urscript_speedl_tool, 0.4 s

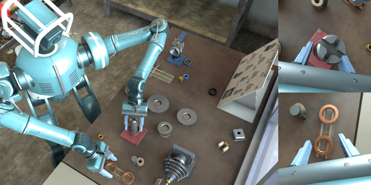R -112 1130 474, 50 86 -9, -18 0 -98, 66. L -21 1120 658, -6 84 -54, -99 0 11, 56. Base. Camera 1172, 0 79 61, 100 0 0

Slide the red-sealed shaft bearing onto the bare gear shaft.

speedl(in_tool([0.000, 0.000, 0.000, 0.00, 0.00, 0.00]), a=5) # right
rq_move(101) # right
speedl(in_tool([0.019, 0.000, -0.021, 0.00, 0.00, 0.00]), a=5) # left
rq_move(125) # left
set_base([0.000, 0.000, 0.000])
